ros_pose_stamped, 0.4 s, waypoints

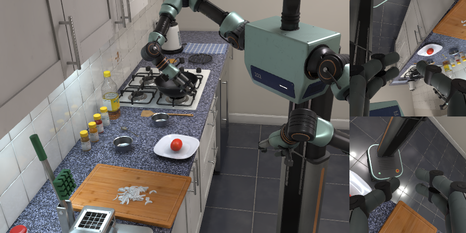R 308 -293 358, -46 49 -74, 15 86 48, 20, tips 0 -20 146, 12 18 147, -12 18 147. L 359 248 370, -19 -63 -75, 87 -46 16, 23, tips 0 21 146, 12 -19 147, -12 -19 147. Camera 1169 1032 1115, -44 -75 -48, -84 53 -6
right_pose: {position: {x: 0.3075, y: -0.2927, z: 0.3582}, orientation: {x: -0.013, y: -0.932, z: -0.261, w: 0.252}}
right_gripper: {position: 0.0203}
right_thumb: {thumb_x: 0.0000, thumb_y: -0.0195, thumb_z: 0.1456}
right_index: {index_x: 0.0115, index_y: 0.0179, index_z: 0.1468}
right_middle: {middle_x: -0.0115, middle_y: 0.0179, middle_z: 0.1468}
left_pose: {position: {x: 0.3587, y: 0.2481, z: 0.3698}, orientation: {x: 0.817, y: 0.457, z: -0.255, w: 0.243}}
left_gripper: {position: 0.0225}
left_thumb: {thumb_x: 0.0000, thumb_y: 0.0205, thumb_z: 0.1457}
left_index: {index_x: 0.0115, index_y: -0.0191, index_z: 0.1467}
left_middle: {middle_x: -0.0115, middle_y: -0.0191, middle_z: 0.1467}

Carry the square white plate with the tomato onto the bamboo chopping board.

right_pose: {position: {x: 0.3124, y: -0.2740, z: 0.3072}, orientation: {x: -0.037, y: -0.866, z: -0.458, w: 0.198}}
right_gripper: {position: 0.0206}
right_thumb: {thumb_x: 0.0000, thumb_y: -0.0194, thumb_z: 0.1457}
right_index: {index_x: 0.0115, index_y: 0.0176, index_z: 0.1470}
right_middle: {middle_x: -0.0115, middle_y: 0.0176, middle_z: 0.1470}
left_pose: {position: {x: 0.3587, y: 0.2478, z: 0.3699}, orientation: {x: 0.817, y: 0.457, z: -0.255, w: 0.243}}
left_thumb: {thumb_x: 0.0000, thumb_y: 0.0212, thumb_z: 0.1461}
left_index: {index_x: 0.0115, index_y: -0.0185, index_z: 0.1470}
left_middle: {middle_x: -0.0115, middle_y: -0.0185, middle_z: 0.1470}
